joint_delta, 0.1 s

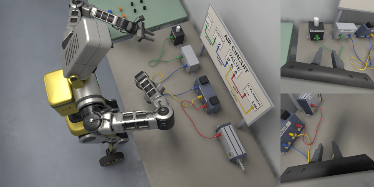R joints 98 20 -115 117 -113 110 155, 404 -168 102, 39 -61 -69, -84 -54 0, 30. L joints 40 75 -49 126 -135 45 40, 487 255 139, 75 -27 -60, -33 -94 0, 30. Torso joints 424. Base. Camera 168 -595 1364, 10 39 -91, 95 -32 -4

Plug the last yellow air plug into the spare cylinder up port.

R511447464448583479588500 L503501501501505502498500 T498 B500500500
